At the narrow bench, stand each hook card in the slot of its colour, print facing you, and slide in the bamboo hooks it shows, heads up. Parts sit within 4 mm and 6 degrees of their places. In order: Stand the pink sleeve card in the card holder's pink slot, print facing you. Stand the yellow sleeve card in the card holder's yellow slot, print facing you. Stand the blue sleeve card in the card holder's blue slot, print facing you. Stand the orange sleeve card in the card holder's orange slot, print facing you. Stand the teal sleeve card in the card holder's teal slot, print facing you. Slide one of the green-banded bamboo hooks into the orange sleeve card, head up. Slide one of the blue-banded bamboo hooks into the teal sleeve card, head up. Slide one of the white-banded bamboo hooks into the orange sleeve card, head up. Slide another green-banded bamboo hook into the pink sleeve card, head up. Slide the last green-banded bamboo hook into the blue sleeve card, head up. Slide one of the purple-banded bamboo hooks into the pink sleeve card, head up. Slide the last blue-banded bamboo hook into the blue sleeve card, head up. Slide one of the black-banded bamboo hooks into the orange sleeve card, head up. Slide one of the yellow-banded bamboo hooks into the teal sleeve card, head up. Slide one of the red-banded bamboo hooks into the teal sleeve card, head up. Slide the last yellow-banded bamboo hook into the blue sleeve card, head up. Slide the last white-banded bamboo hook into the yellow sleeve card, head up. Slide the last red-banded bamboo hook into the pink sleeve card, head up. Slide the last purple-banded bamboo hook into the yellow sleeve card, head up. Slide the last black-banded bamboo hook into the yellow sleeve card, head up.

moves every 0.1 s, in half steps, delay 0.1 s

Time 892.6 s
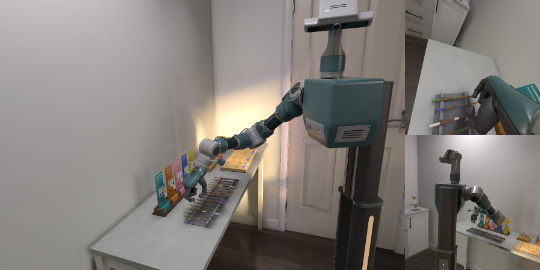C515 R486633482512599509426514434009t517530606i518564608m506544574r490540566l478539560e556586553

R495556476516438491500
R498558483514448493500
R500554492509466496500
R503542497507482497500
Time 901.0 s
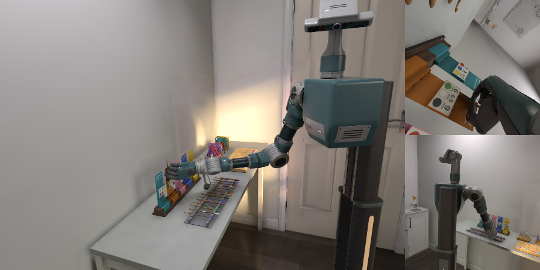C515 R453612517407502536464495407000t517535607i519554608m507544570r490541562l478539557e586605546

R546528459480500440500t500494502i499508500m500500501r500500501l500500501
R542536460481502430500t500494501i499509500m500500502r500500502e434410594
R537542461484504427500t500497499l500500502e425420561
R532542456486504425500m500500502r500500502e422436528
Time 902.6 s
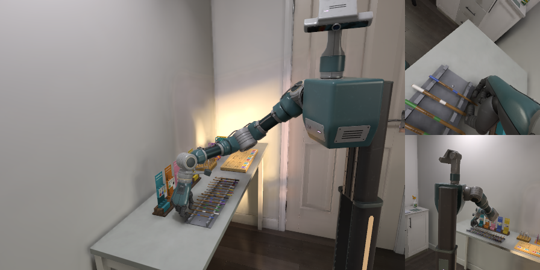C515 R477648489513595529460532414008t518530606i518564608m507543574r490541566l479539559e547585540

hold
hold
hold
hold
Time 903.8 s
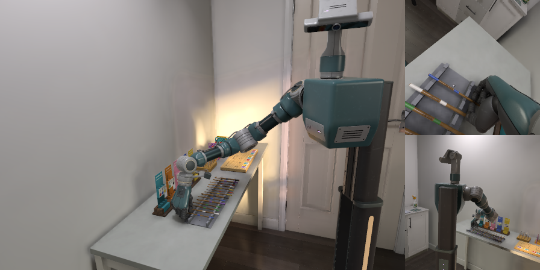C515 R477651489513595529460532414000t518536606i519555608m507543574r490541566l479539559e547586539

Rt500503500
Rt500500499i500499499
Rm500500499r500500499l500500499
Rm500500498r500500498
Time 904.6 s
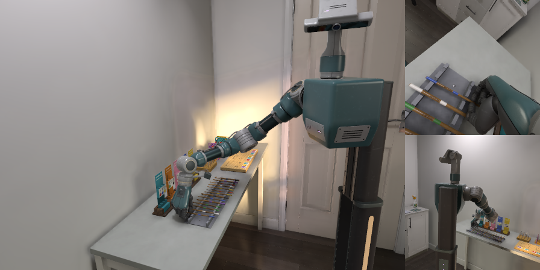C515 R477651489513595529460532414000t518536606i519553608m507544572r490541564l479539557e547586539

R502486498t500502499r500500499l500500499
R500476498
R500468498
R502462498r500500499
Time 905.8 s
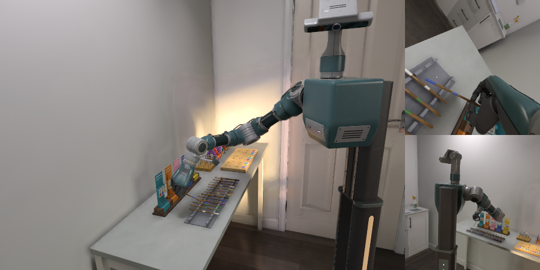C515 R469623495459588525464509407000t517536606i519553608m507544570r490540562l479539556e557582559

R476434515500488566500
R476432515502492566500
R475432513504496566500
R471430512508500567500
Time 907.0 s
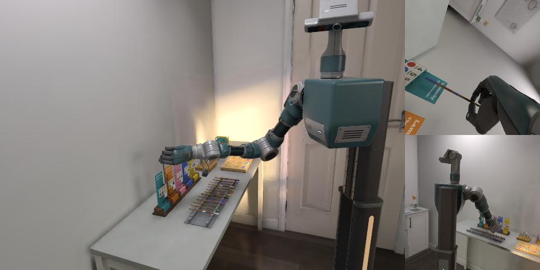C515 R448588502406499535465491407000t517536606i519553608m507544570r490540562l479539556e574602546

hold
R502498498
hold
hold
R494504501
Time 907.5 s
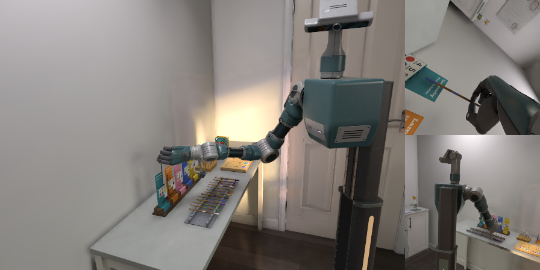C515 R448588503406498535465490407000t517536606i519553608m507544570r490540562l479539556e574602545

R487508505498500498500
R482510506497500497500
R487512505
R494514501498500500500
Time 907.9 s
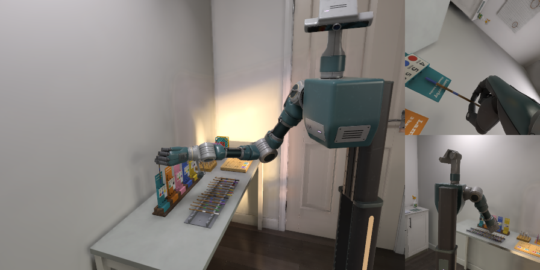C515 R444590504406500535465489407000t517536606i519553608m507544570r490540562l479539556e572602544

R500516498
R503518497
R504522499
R502516498
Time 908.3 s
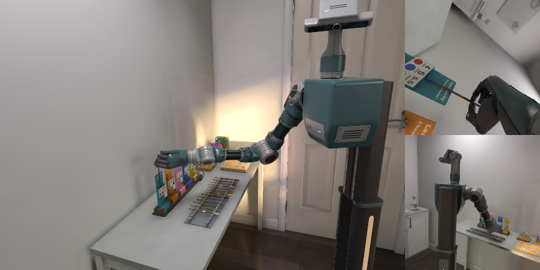C515 R444594504406501535465489407000t517536606i519553608m507544570r490540562l479539556e573603542

hold
hold
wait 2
R502510498
R502524498
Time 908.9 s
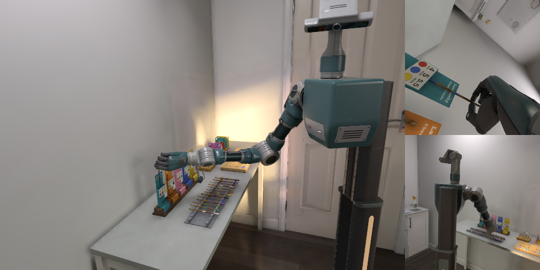C515 R444595504406501535465489407000t517536606i519553608m507544570r490540562l479539556e573604541

R502538498
R502538498
R502532498500500498500
R502520498
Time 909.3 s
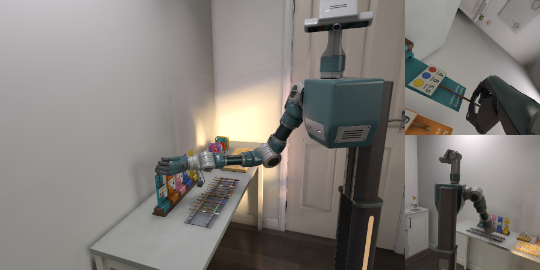C515 R444602504407501536465489407000t517536606i519553608m507544570r490540562l479539556e576606537

hold
R502502498
hold
hold
Rt500501500i500499499
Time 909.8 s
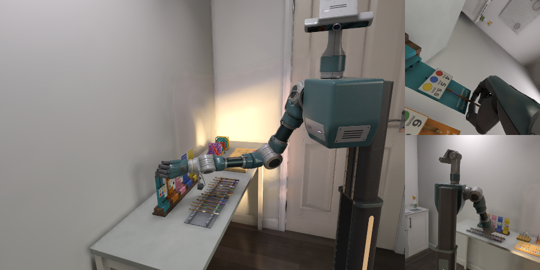C515 R444604504406501535465489407000t517536606i519553608m507544570r490540562l479539556e576606536

R505498497498500498500t499500500i500499500
R518492494494500489500t500499500i500501500
R533484491489498475500t500498500i500502500
R543482491483498457500t501497500i500503500
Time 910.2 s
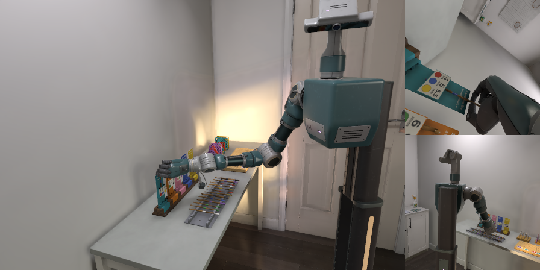C515 R448603503407514534464489407000t517535606i519554608m507544570r490540562l479539556e575604543

R549488492480498442500t500497500i499504500
R551500491480496434500t500493501i499510500m500500502r500500502l500500502
R552508489482496433500t500495500e458416571
R554518487484498433500t500498500m500500502
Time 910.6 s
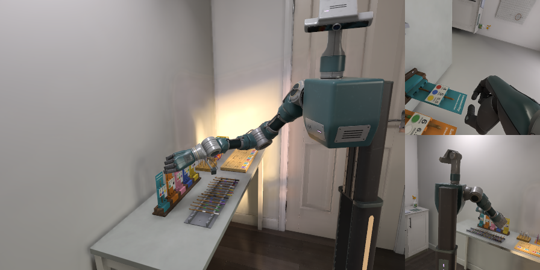C515 R457604502419551529462492408009t517529607i518563608m507543572r491540564l478539558e567586562

R557526484485498431500m500500502r500500502l500500502
R559538484489500430500
R559550482491504430500
R562568477495508431500
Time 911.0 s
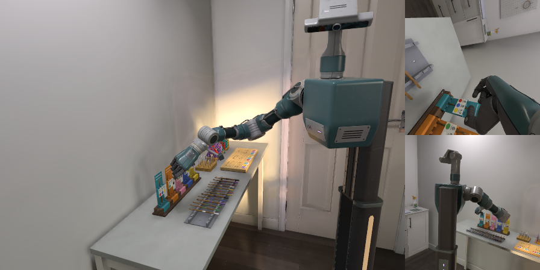C515 R470613499452584524461504408010t518529606i518564608m507543574r490540565l478539560e561579565

R565582474497510432500
R567596474500512436500
R563602475500514445500
R554602479502514455500
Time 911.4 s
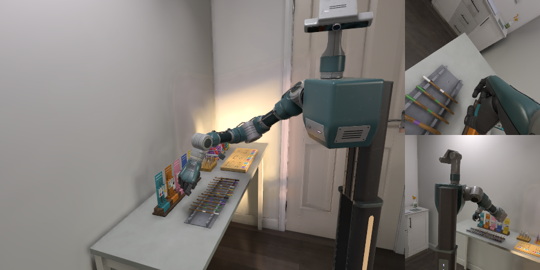C515 R486635493498597525459522411010t518529606i518564608m507543574r490540566l478539560e557582557

R541590482501512467500
R527568488500506482500
R516544493500502492500
R506520499
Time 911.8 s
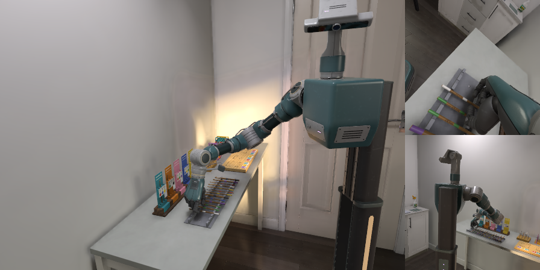C515 R491647492511596526459528413010t518529606i518564608m507543574r490540566l478539560e557587552

R502506498
hold
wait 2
R500508498t500505500i500494500
R500518498500502502500
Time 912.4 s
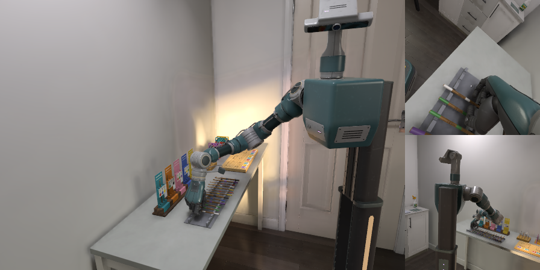C515 R491648492511596526459528413008t517530606i518563608m507543574r490540566l478539560e557588552

R502518498i500494500
R502510498t500502500i501494500m499500501
R502502498i501494500
Rt500502500i501494499
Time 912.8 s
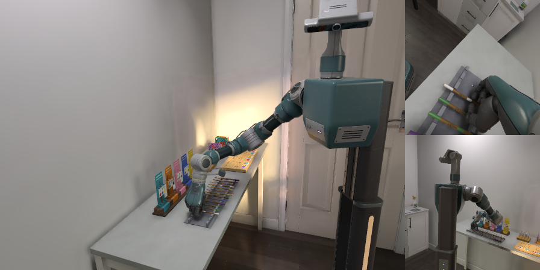C515 R491651492511596525458527413000t517535607i519555609m506543574r490540566l478539560e558588551

Rt500503500
Rt500499499i500499499
Rt500499499i500499499m500500499r500500499l501500499
Rm500500498l501500498
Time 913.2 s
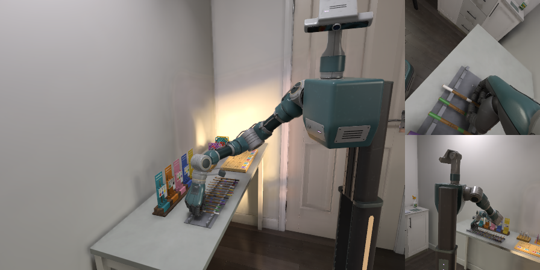C515 R491651492511596525458527413000t517534606i519553608m506543574r490540565l478539560e558588551

Rt500501499r500500498
Rm500500498
Ri500499500
R502498498t500501500i500498500l500500499
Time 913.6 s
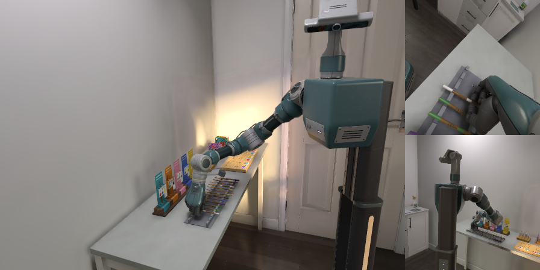C515 R491651492511596525458527413000t517535606i519553608m506543572r491540564l479539558e558588551

R502494498m500500499r499501499
R502488498t500502500i500498499
R500478498m500500499
R500468498r500500499l500500499
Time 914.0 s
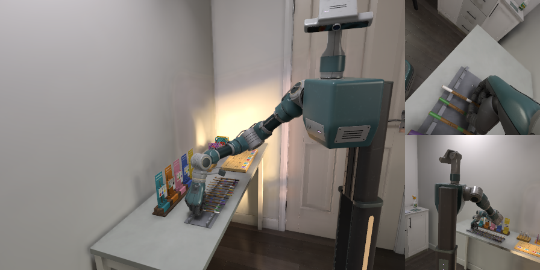C515 R491648492511596525458527413000t517535606i519553608m506543571r490541563l479539557e557588552

R500460498
R500456502501498506500
R493454511502494517500
R485452523503488531500
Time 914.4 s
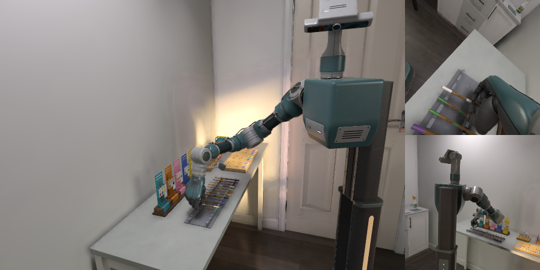C515 R490640493505596526458526413000t517535606i519553608m506543570r490541562l478539556e557585555

R479448532504482548500
R475444539503480558500
R475444539502480564500
R471444541502482566500
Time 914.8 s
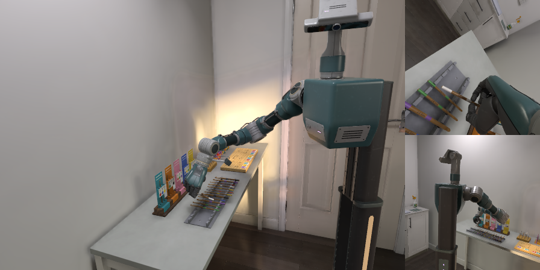C515 R482628501461589525463510408000t517535606i519553608m506543570r490541562l478539556e566581566

R469446538502484566500
R469444538504490566500
R469444536506494567500
R468444534508496565500
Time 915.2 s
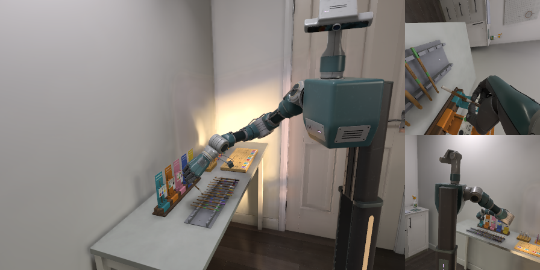C515 R475617508428566523467498406000t517535606i519553608m506543570r490541562l478539556e578580574

R464442533510500566500
R460442532514504567500
R458444532516508565500
R459452530517510561500
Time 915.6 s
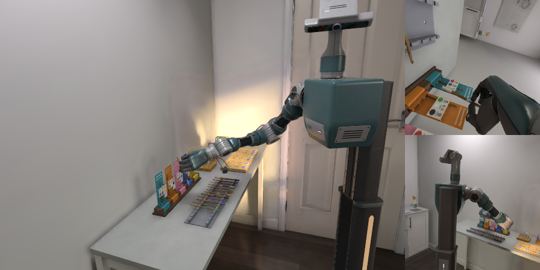C515 R466604516408526528468491406000t517535606i519553608m506543570r490541562l478539556e588591567

R459460526517510553500
R465474521516510540500
R468484515512508527500
R479494510507504514500
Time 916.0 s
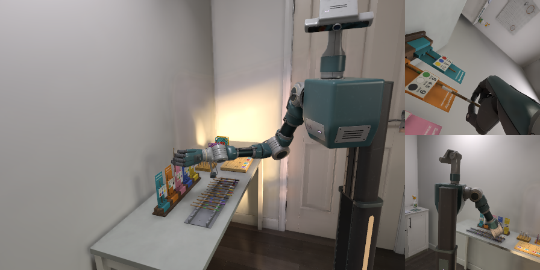C515 R458597521407496535465491407000t517535606i519553608m506543570r490541562l478539556e590604551

R491496504
hold
hold
hold
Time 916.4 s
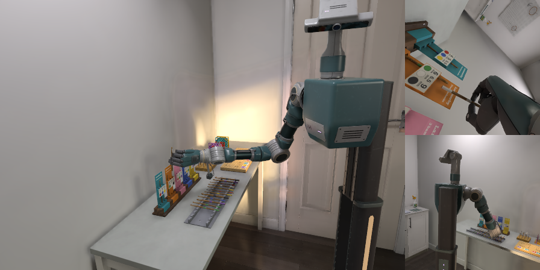C515 R457597522407493536465491407000t517535606i519553608m506543570r490541562l478539556e589605550

hold
R492502500498500502500
R485506503497498503500
R483510504497498503500
R487510503498498502500
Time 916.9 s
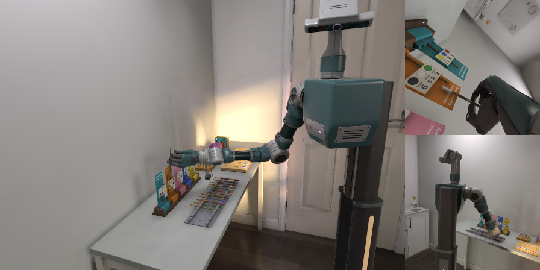C515 R454598522407492535466489407000t517535606i519553608m506543570r490541562l478539556e587605548

R493512503498500502500
R498514500
R503520497
R503520497
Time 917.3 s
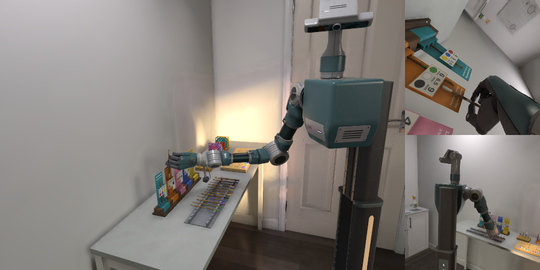C515 R453601523407492535466488407000t517535606i519553608m506543570r490541562l478539556e587606545

R502516498
hold
hold
hold
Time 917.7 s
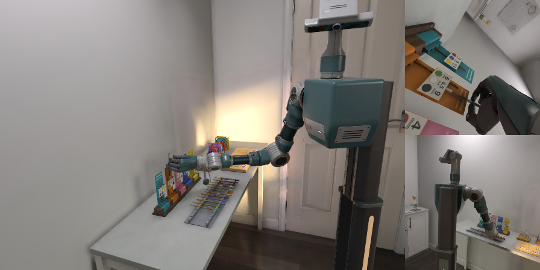C515 R453604523407492535466488407000t517535606i519553608m506543570r490541562l478539556e587607544

R502504498t501503499
R504510499
R504514499
R502514498
R500522498498500500500
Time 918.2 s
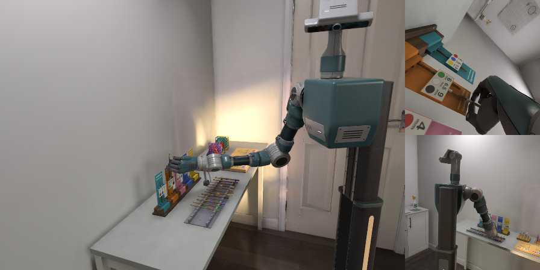C515 R453606523407492535466488407000t518535606i519553608m506543570r490541562l478539556e588608542

R500530500497500497500
R500528500
R500518500499500496500
R500510498
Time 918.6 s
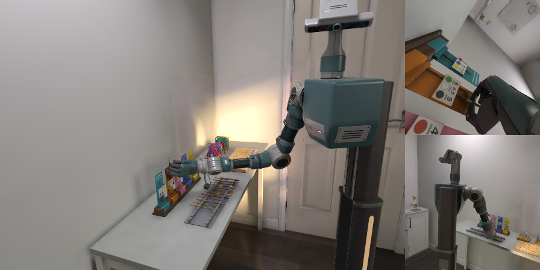C515 R453611523407494535466487407000t517535607i519553608m506543570r490541562l478539556e587609540

hold
hold
hold
R505498497t500501499
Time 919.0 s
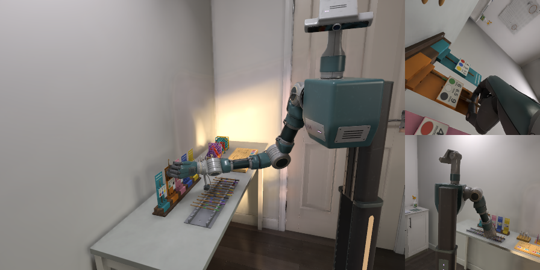C515 R452612523407495535466487407000t518535607i519553608m506543570r490541562l478539556e587609541

R509498496i500499500
R525504491498500491500t500499500i500501500
R542510485494500480500t500499500i500502500
R553520481490500463500t500498500i500502500
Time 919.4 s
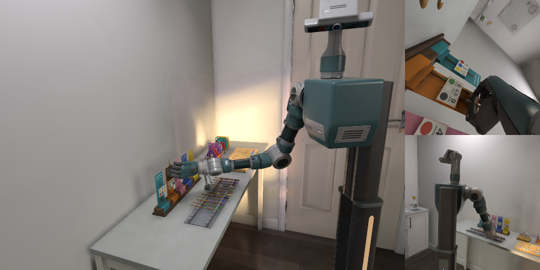C515 R455613522406499535465487407000t518535606i519553608m506543570r490541562l478539556e591608544

R554528479485500448500t500494501i499509500m500500502r500500502l500500501
R548532480483502437500t500494500i499510500l500500502e472416617
R541534480484502435500t500497500m500500502r500500502
R537536480486502433500m500500502r500500502l500500502
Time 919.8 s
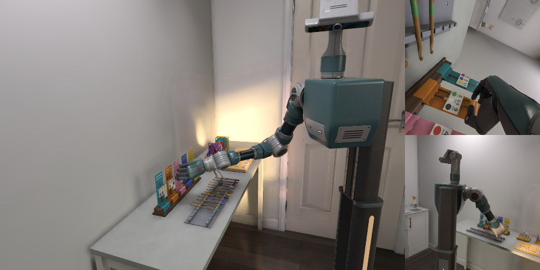C515 R465620518413536534461492408009t518529607i518562608m506543572r490541564l478539558e587594564

R533536481486504433500t500501500
R531536480488506434500r500500502l501500501
R530534476488508434500
R528536474490510432500
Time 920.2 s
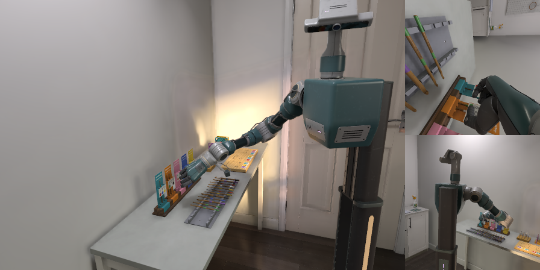C515 R473630514443576531457505410009t518529607i518564608m506543574r490541566l479539559e574581571

R525536469490512432500
R524540466490512434500m500500501
R524542464490514436500
R523542468492514443500
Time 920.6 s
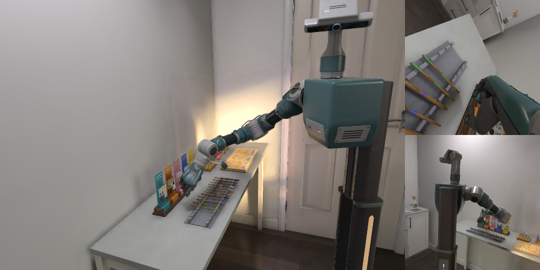C515 R480639507485595529455520413009t518529607i518564608m506543574r490541566l479539559e562581563

R519540471494514452500
R513536478495510468500
R509530486498506483500
R507518495499502494500
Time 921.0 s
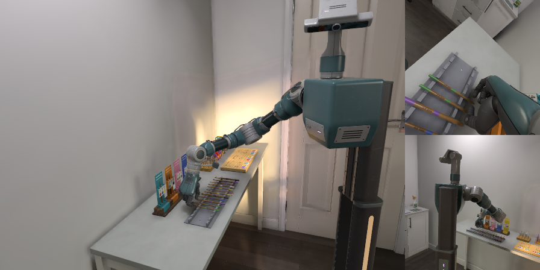C515 R483646503511596526455528415009t518529607i518564608m506543574r490541566l479539559e555583555

R505508497
R500500498500500500500
hold
R500498498
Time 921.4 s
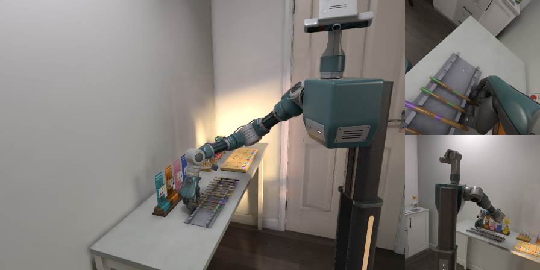C515 R484647503512596526455529415009t518529607i518564608m506543574r490541566l479539559e555584555

hold
hold
R502508498t500505500i500494500
R502516498
R502516498i501494500
